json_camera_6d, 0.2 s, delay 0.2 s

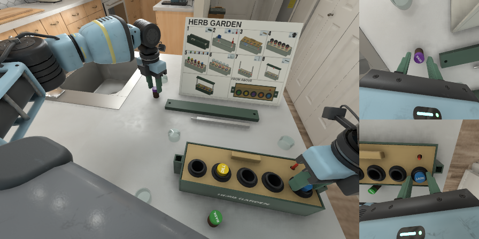R 270 137 329, -1 66 75, 100 -5 5, 36. L -103 -134 643, 1 68 74, 77 46 -44, 41. Base. Head 26 47. Camera 1343, 0 -68 -73
{"right": {"position": [0.270, 0.137, 0.329], "rotation": [-0.068, -0.749, 0.659, 0.998, -0.046, 0.051], "gripper": 0.036}, "left": {"position": [-0.103, -0.134, 0.643], "rotation": [0.635, -0.574, 0.517, 0.772, 0.460, -0.438], "gripper": 0.041}, "base": [0.000, 0.000, 0.000], "head": [0.449, 0.821]}

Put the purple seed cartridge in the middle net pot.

{"right": {"position": [0.271, 0.138, 0.330], "rotation": [-0.068, -0.747, 0.661, 0.998, -0.046, 0.051], "gripper": 0.038}, "left": {"position": [-0.103, -0.135, 0.644], "rotation": [0.635, -0.574, 0.517, 0.772, 0.460, -0.438], "gripper": 0.000}, "base": [0.000, 0.000, 0.000], "head": [0.446, 0.819]}
